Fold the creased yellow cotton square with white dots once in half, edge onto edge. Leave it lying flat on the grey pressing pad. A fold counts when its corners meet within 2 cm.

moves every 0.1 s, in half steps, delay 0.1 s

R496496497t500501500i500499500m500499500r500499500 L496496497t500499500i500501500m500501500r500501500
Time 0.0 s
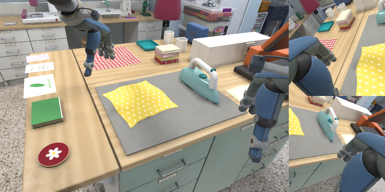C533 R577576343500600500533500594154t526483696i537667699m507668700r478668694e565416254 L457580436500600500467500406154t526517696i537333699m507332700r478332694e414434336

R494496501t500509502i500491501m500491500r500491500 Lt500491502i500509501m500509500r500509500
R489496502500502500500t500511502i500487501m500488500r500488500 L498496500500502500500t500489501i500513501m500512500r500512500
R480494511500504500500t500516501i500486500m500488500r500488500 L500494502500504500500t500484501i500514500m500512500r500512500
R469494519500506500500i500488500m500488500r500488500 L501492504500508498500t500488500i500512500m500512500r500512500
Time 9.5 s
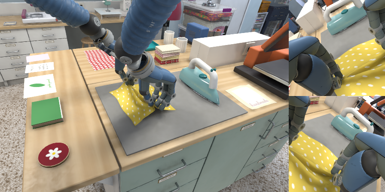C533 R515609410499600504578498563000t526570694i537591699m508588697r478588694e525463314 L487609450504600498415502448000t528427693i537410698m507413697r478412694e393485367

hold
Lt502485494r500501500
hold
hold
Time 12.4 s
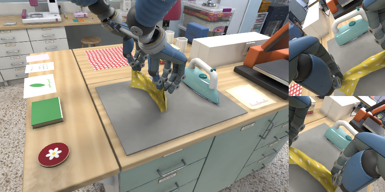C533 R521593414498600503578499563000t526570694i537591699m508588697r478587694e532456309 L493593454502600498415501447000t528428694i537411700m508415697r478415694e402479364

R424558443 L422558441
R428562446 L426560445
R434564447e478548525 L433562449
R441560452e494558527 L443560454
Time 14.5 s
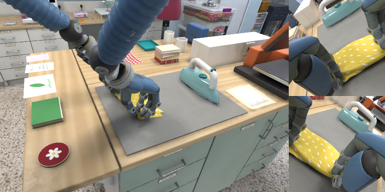C533 R499614399498600503578500563010t527561695i537595698m507598699r478597693e524467315 L471614438502600497415500448008t527438695i537405699m507404698r478406693e380478366

Rt500487502i500509501m500507501r500509500 L504496499r500487500
Ri500502500r500503500 L503496496r500493500
R497496493 L497496493i500499500
R491496490 L491496490
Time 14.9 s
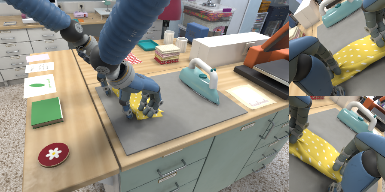C533 R499614399498600503578500563041t527541698i537608700m507608700r478608693e524467315 L471614438502600497415500448039t527457698i537392700m507392700r478392693e380478366

R486496486 L486494488
R483490483 L482490485
R481480483 L481480483
R484464485t500495500i500506500m500506500r500506500 L483464483t500507500i500494500m500493500r500493500
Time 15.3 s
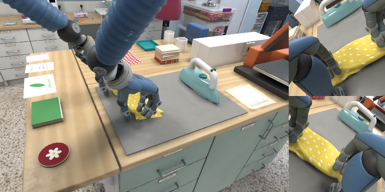C533 R497614397498600503578500563041t527541698i537608700m507608700r478608693e523467315 L469614437502600498415501448040t527458698i537392700m507392700r478392693e378477366

R490444488t500493500i500507500m500508500r500508500 L490444488t500508500i500493500m500492500r500492500
R499430494500500500500i500506500 L499426494i500494500
R510420504 L510420502
R517426507 L519424507
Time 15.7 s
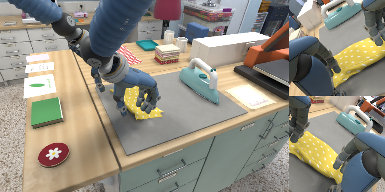C533 R495606396498600503578499563054t526535698i537615700m507615700r478616694e523462313 L467606435503600498415501448054t526465698i537385700m507385700r478384693e375471364

R520438511 L522438512
R520456511 L520454511
hold
hold
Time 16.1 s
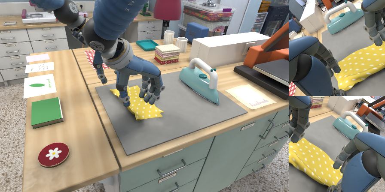C533 R498597398498600503578500563055t526535698i537615700m507616700r478616694e526456310 L470597437502600497415500448055t526465698i537385700m507384700r478384693e378465362

hold
hold
hold
R518508499500498502500 L516508499500502502500
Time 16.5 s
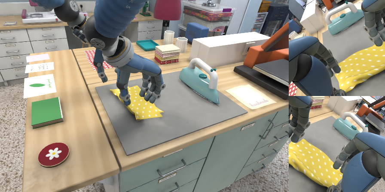C533 R498596399498600503578500563055t526535698i537615700m507616700r478616694e527455310 L470596438502600497415500448055t526465698i537385700m507384700r478384693e378464362

R534524503497496504500 L531524499497504504500
R554550507497492506500 L548550502495508505500
R561568510494490509500 L554568503495510507500
R551570508497490508500 L544570503497510508500
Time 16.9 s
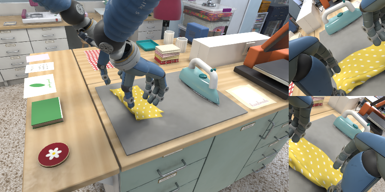C533 R503600399496600501576502565055t526535698i537615700m507616700r478616694e530457310 L475601438500600495413497450055t526465698i537385700m507384700r478384693e382468363

R532562503497492508500 L529562499497508506500
R514546500 L512544498
R503532494 L503530494
R501522496 L501520496
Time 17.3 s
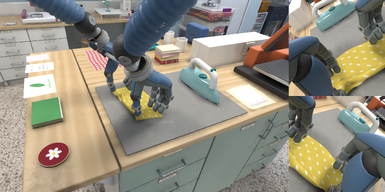C533 R508611401492600498573507568055t526535698i537615700m507616700r478616694e537464312 L479611438496600492411493455055t526465698i537385700m507384700r478384693e390478366

R501516496 L501516496
R504510501 L499510496
R504504503 L493504495
R505498507 L484498489
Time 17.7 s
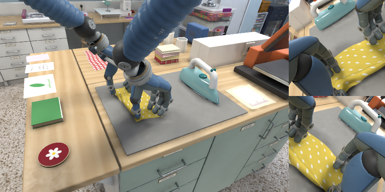C533 R508614400492600499573506568055t526535698i537615700m507615700r478616694e537467313 L479614438497600493411494454055t526465698i537385700m507384700r478384693e390481367

R504498511m500501500 L474496484
R503498517 L467496480
R505498519 L463496478m499501500
R505498519 L465496478
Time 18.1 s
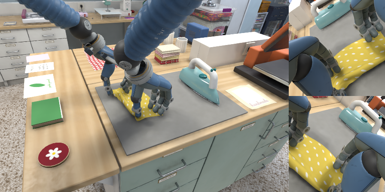C533 R509614403493600499573506568055t526534698i537615700m507615699r478616694e537468314 L475614436497600494411494454055t526465698i537385700m507384700r478384693e387479367

R506496515 L469496481
R505490509 L480492487
R503482505 L489484492m501500500
R502468500 L497468495
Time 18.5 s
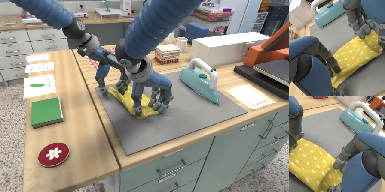C533 R509614405493600498573507568055t526534698i537615700m507615699r478616694e537469314 L471614434497600494411495454055t526466698i537385700m506385700r478384693e382477366

R501450496 L499448496
R499422484 L490420498
R497396471 L478394500
R494378461 L467378505
